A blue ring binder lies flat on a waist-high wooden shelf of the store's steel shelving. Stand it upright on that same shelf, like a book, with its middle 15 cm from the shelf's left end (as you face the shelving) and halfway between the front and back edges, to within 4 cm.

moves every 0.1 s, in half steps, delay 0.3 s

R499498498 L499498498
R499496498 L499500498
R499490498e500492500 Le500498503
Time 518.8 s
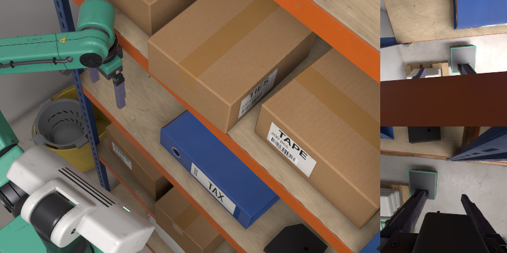C559 R552787311500600500567500426080e534739243 L462766426500600500567500426080e392724409

R497482500e500482500 Le496496505
R496474498e500474500 L496500498e495492506
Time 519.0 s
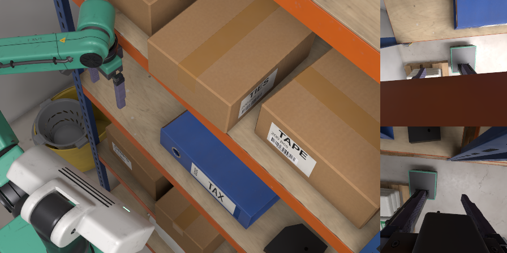C559 R552787311500600500567500426080e534739243 L462766426500600500567500426080e392724409

R496468498e500468500 Le493492508
R499464498e500464500 Le494490509
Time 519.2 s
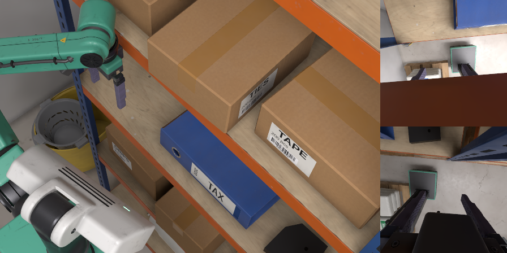C559 R552785311500600500567500426080e534737243 L462766426500600500567500426080e392723409

R499462498e501462502 Le496490508
R499462498e501464502 Le496492508
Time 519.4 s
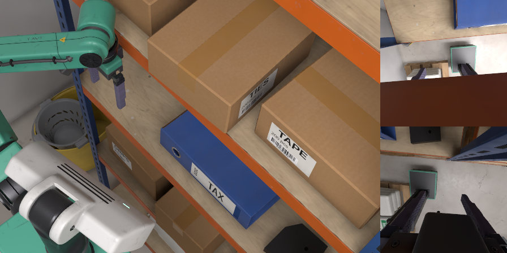C559 R552782311500600500567500426080e534734243 L462766426500600500567500426080e391722410

R499462498e500464500 Le496494508
R499466498e500466500 Le498494507
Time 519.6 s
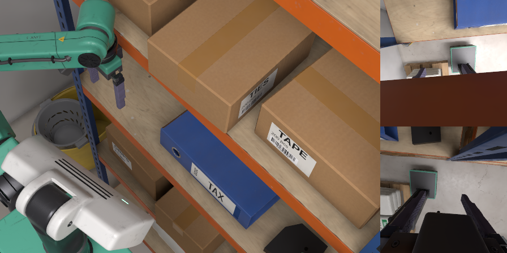C559 R552778311500600500567500426080e534730243 L462766426500600500567500426080e391721411

R497472500e500472500 Le498496507
R497478500e501480502 L499498498e499498506
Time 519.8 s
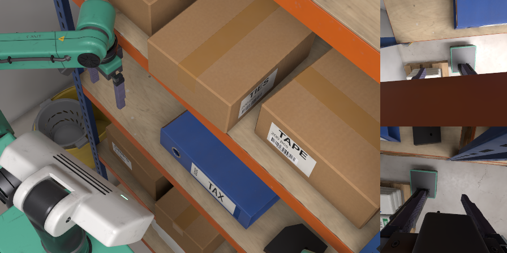C559 R552774311500600500567500426080e534726243 L462766426500600500567500426080e390721412

R499486498e500488500 L499496498e500498503
Re500498500 Le500500503
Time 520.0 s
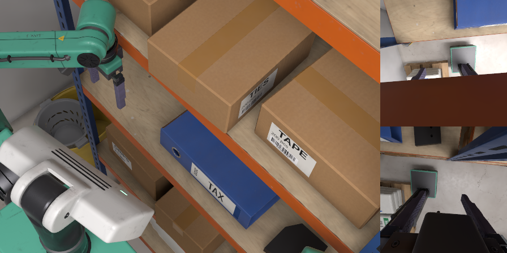C559 R552771311500600500567500426080e534723243 L462766426500600500567500426080e390720412

hold
hold
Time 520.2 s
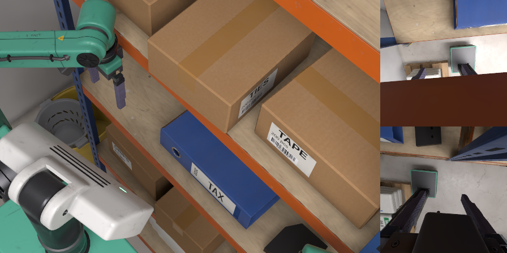C559 R552769311500600500567500426080e534721243 L462766426500600500567500426080e390720413

L496500498
hold
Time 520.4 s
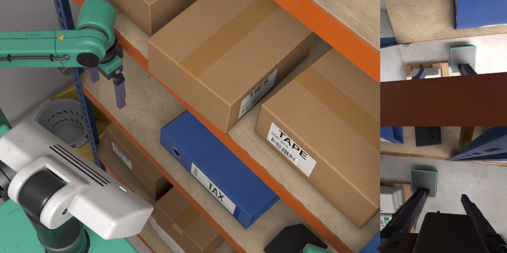C559 R552769311500600500567500426080e534721243 L462766426500600500567500426080e390721413

L494500495497498500500
L487506480490496500500
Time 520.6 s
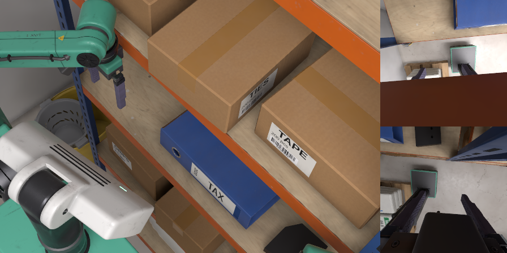C559 R552769311500600500567500426080e534721243 L462766426500600500567500426080e390721413

L479514463482494499500e507608510
L474522452472490496500e506618498
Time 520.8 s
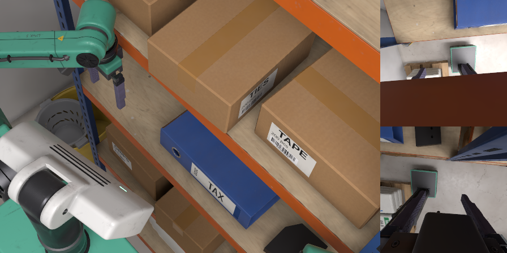C559 R552769311500600500567500426080e534721243 L462766426500600499567499426080e390722413

L467530447466488495500e487588477
L467534447465488494500e471562462
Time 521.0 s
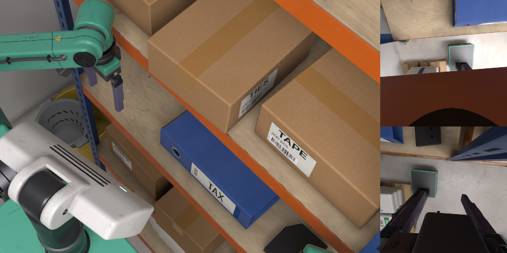C559 R552769311500600500567500426080e534721243 L460767422501600493569495428080e391733414

L474538452466488488500e469556453
L484540459468488484500e468552449
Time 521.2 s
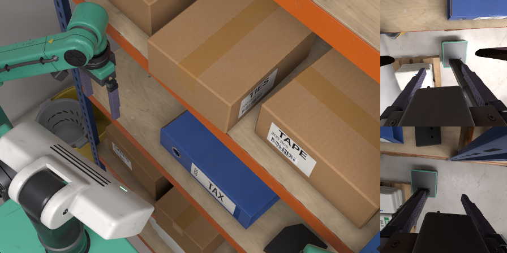C559 R552769312500600500567500426080e534721243 L457770417503598481572484432080e390744412

L496544468471488479500e469542446
L507548480475490474500e472530446
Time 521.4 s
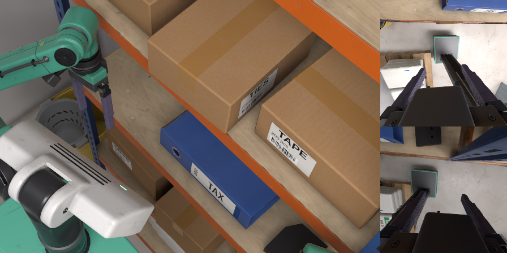C559 R552769311500600500567500426080e534721243 L455775412509595469574473438080e387751407

L517550489481490472500e470518447
L528550497489486468500e477518450
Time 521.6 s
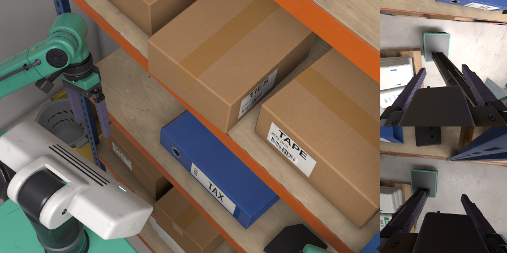C559 R552769311500600500567500426080e534721243 L454779409518590460574461445080e383755401

L535548503493484468500e487528452
L543546507497482467500e495534454
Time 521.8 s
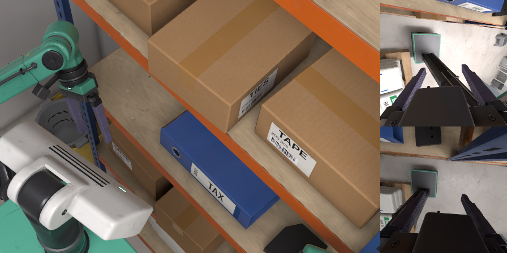C559 R552769311500600500567500426080e534721243 L456785408528584454571449451080e380758395

L547544509500480467500e504540452
L553542510503476470500e509546448
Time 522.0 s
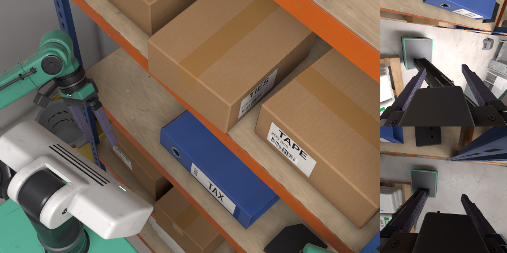C559 R552769311500600500567500426080e534721243 L460790408541578453567439457080e379760391

L556538510504474472500
L556534508506472475500
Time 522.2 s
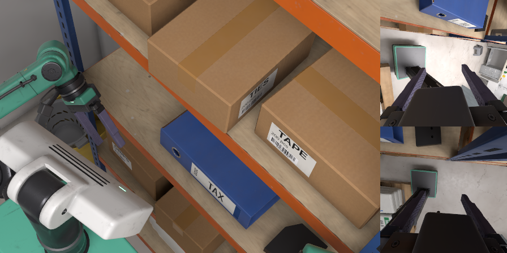C559 R552769311500600500567500426080e534721243 L465795409553572456562431462080e379764386

L555532506507468477500
L552528503507466480500
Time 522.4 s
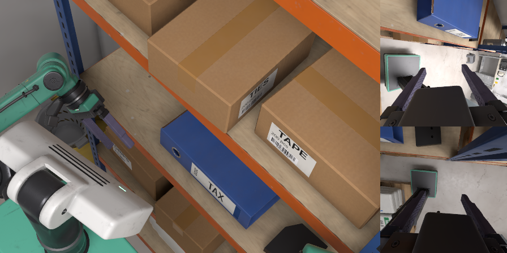C559 R552769311500600500567500426080e534721243 L471800410564567462558425467080e380769381

L552524499505466484500
L550520497505464486500
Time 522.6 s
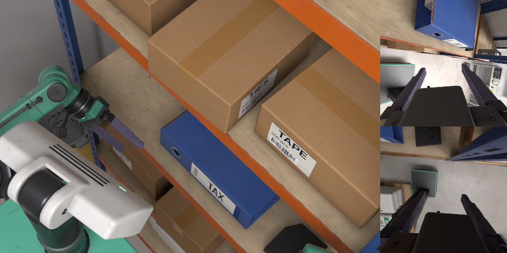C559 R552769311500600500567500426080e534721243 L477803411573561471555421471080e381772375

L548518494505462486500
L546516491503462488500e533528417
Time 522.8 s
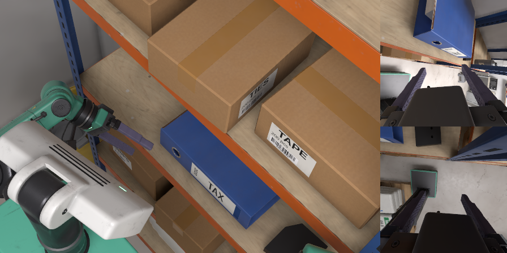C559 R552769311500600500567500426080e534721243 L483806411580557481553418477080e382774370

L537512489501468492500e544530419
L522504493501482494500e509506473
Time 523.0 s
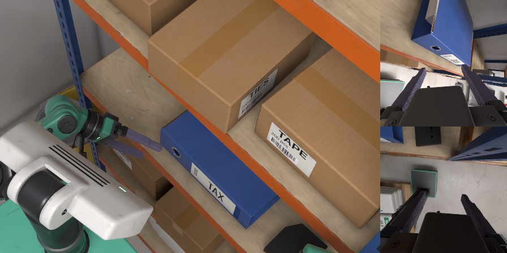C559 R552769311500600500567500426080e534721243 L488809411584553493552416482080e384776363

L506500498e467474533
Le450460560
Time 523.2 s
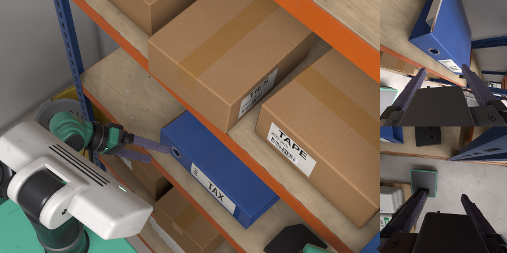C559 R552769311500600500567500426080e534721243 L492810410586550504551414488080e388779354

Le458460560
L496498501500500500500e466462554
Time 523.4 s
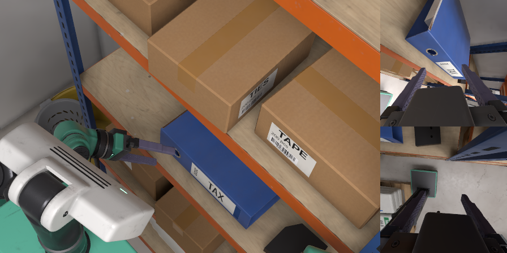C559 R552769311500600500567500426080e534721243 L494810409587550506550414489080e385777357

Le473462551
Le479464549
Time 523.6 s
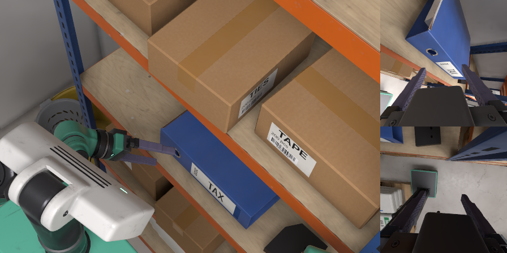C559 R552769311500600500567500426080e534721243 L493810410587550506550414489080e381773364

Le484466545
L497500500e487468542
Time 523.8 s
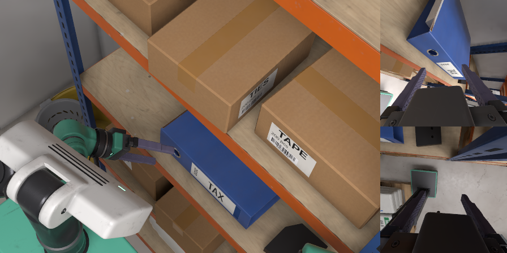C559 R552769312500600500567500426080e534721243 L493810410586550506550414490080e378769369

Le492470539
Le494472535
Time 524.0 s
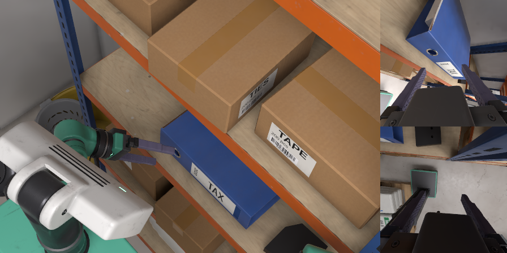C559 R552769311500600500567500426080e534721243 L493810410586550506550414489080e376765374

Le499476531
Le499478528
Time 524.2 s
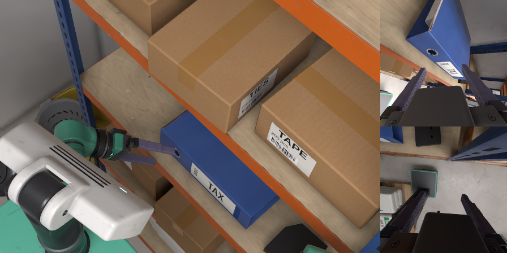C559 R552769311500600500567500426080e534721243 L493810410586550506550414489080e375762378

Le499480526
Le501484522
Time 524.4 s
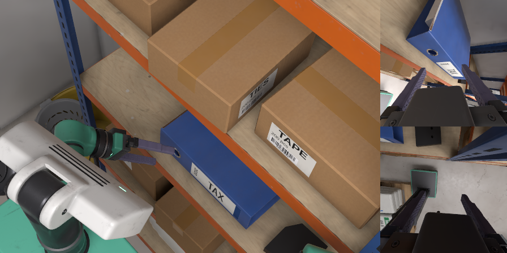C559 R552769311500600500567500426080e534721243 L493810410586550506550414489080e374759381

Le502486519
hold
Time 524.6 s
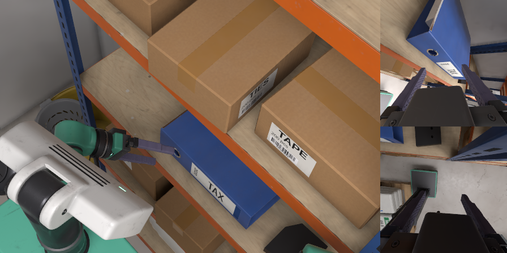C559 R552769311500600500567500426080e534721243 L493810410586550506550414489080e374757384

Le502488516
hold
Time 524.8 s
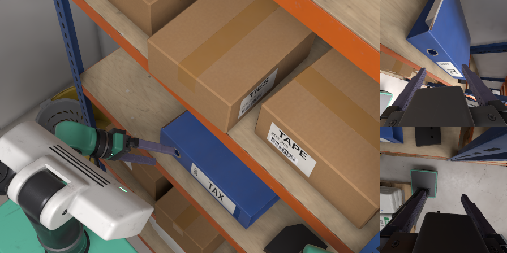C559 R552769311500600500567500426080e534721243 L493810410586550506550414489080e374756386

Le502490513
hold
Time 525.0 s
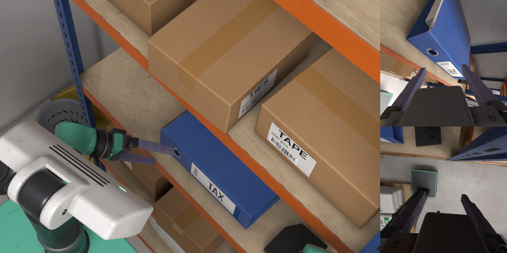C559 R552769311500600500567500426080e534721243 L493810410586550506550414489080e374755388

Le503494510
hold
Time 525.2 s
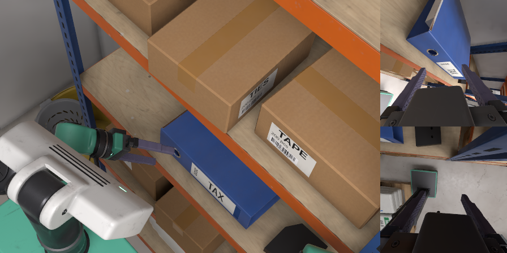C559 R552769311500600500567500426080e534721243 L493810410586550506550414489080e375754389

hold
L500498500500500500488e504494512
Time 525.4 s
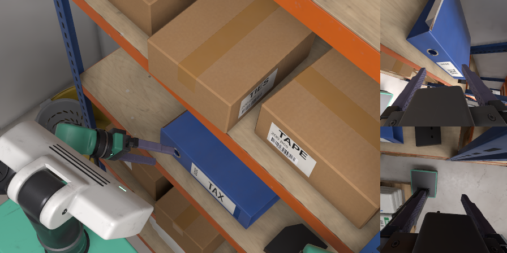C559 R552769311500600500567500426080e534721243 L493810410586550506550414489080e375753390

L508502497499490498500
L522510489499476496500
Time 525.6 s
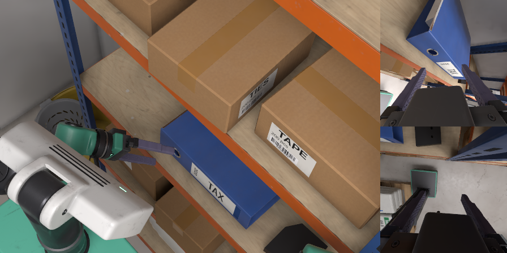C559 R552769311500600500567500426080e534721243 L493810410586550506550414489080e375753390

L533510480500466493500
L536508475498462494500
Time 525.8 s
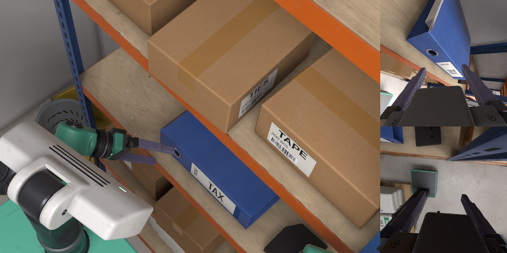C559 R552769311500600500567500426080e534721243 L494811410586550508551414491078e375754390

L534506472496462495500e542584393
L531506471494464495500
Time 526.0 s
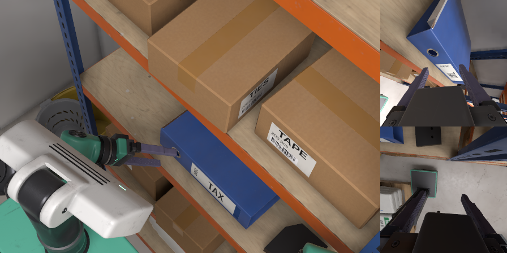C559 R552769312500600500567500426080e534721243 L497812408586548519549413498068e377764381

L527506472494464495500
L525506473494462495500
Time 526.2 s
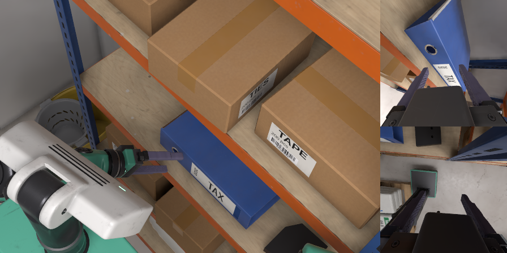C559 R552769311500600500567500426080e534721243 L501813405583547531547412505068e381774370

L521506471492464496500e573516374
L518504471492466496500e569500392
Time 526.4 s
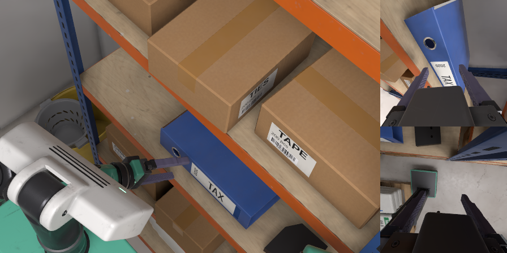C559 R552769311500600500567500426080e534721243 L504814402579546540544411514068e388779357

L515502476495472496500e559490415
L511502482496480498500e545486441
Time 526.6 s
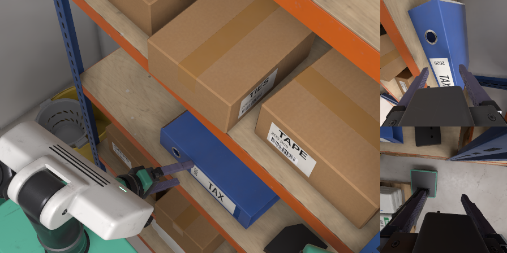C559 R552769311500600500567500426080e534721243 L507815399574546550541411522068e396781343

L506500491496488498500e526490468
Le509496488
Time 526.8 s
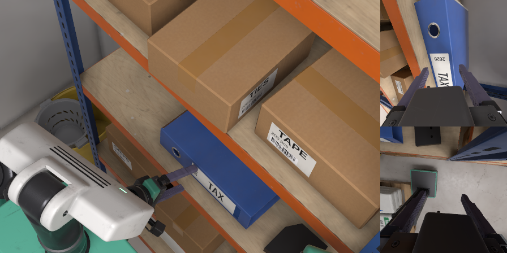C559 R552769311500600500567500426080e534721243 L509815396568546557537411528068e402780333

hold
L496500501
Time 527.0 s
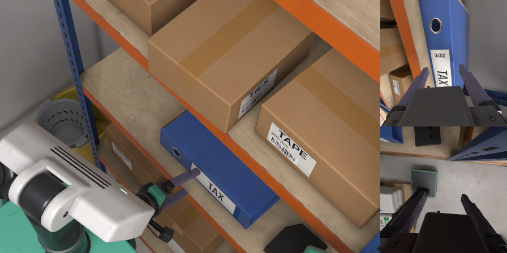C559 R552769311500600500567500426080e534721243 L510815395565547559535412531068e405779329

hold
hold
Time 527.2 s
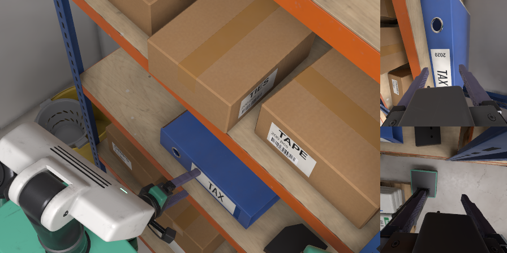C559 R552769311500600500567500426080e534721243 L510815395565547559535412532068e406779329

hold
hold
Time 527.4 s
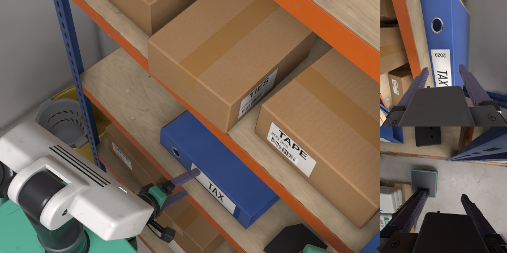C559 R552769311500600500567500426080e534721243 L510815395565547559535412532068e405779329

L496498501
L494498502
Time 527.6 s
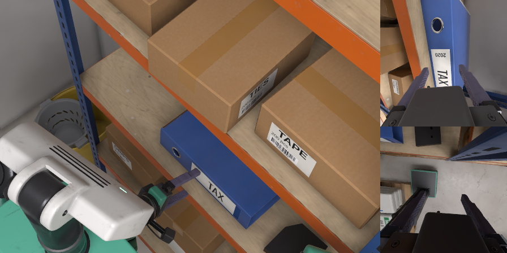C559 R552769311500600500567500426080e534721243 L510815395565547559535412532068e405779329

hold
hold
L498498501500502500500
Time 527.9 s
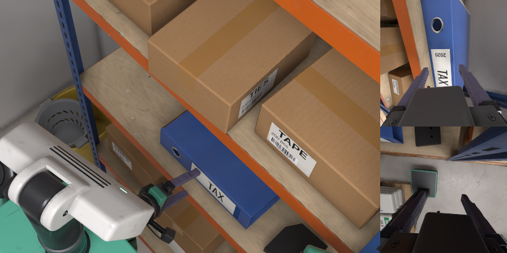C559 R552769311500600500567500426080e534721243 L509815395565547559535412532068e405779329

L502500506500510500500
L504502509502520499500
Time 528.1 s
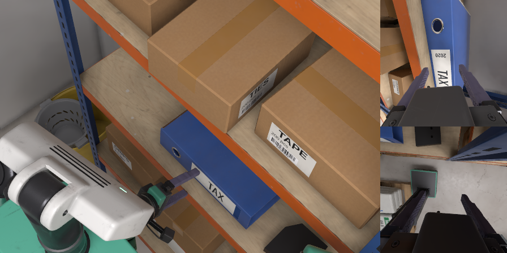C559 R552769311500600500567500426080e534721243 L509815395565547559535412532068e405779329

L506502511500524500500
L504502512500524500500
